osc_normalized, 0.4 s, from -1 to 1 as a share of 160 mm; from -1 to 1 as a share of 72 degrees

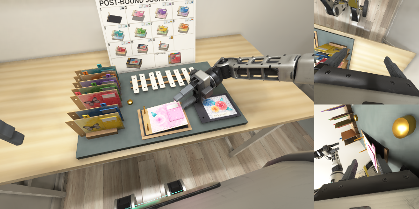R 376 -175 849, -29 91 -31, -1 -33 -95, 55. L 280 270 1000, 0 0 -100, 0 100 0, 110. Base. Head -15 54. Camera 110 -19 1252, 56 -15 -81, -26 -96 0

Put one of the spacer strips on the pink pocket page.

[0.193, -0.286, 0.099, -0.218, -0.044, -0.035, 0.48, 0.000, 0.000, 0.000, 0.000, 0.000, 0.000, -1.00, 0.000, 0.000, 0.000, 0.000, 0.000]
